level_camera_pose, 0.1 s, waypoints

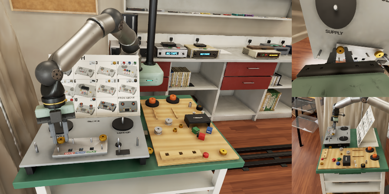R -267 432 511, 7 98 -16, 92 0 39, 25. Base. Camera 509, 2 45 89, 100 -5 0
R433608378507598484592500539025 B500500500

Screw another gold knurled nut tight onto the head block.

R433608378504598483598500522000
